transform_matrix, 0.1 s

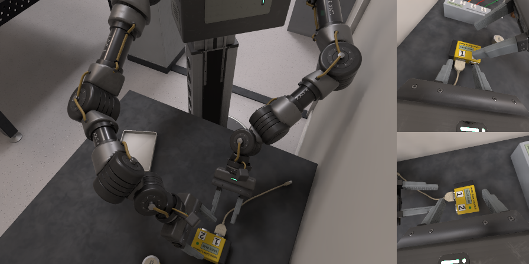R 682 -262 937, 38 52 -76, 81 -59 0, 87. L 636 -195 915, 65 -48 -58, -60 -80 0, 47. Base. Camera 874 -333 1687, -56 15 -82, 26 96 0
right matrix: 0.452 0.806 0.383 0.682 0.617 -0.592 0.519 -0.262 0.645 0.002 -0.764 0.937; gripper: 0.087
left matrix: 0.468 -0.595 0.653 0.636 -0.351 -0.804 -0.481 -0.195 0.811 -0.004 -0.585 0.915; gripper: 0.047
base: 0.000 0.000 0.000

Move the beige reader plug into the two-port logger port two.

right matrix: 0.453 0.807 0.380 0.686 0.617 -0.591 0.519 -0.260 0.643 0.000 -0.766 0.935
left matrix: 0.471 -0.594 0.652 0.639 -0.349 -0.804 -0.481 -0.193 0.810 -0.001 -0.586 0.914
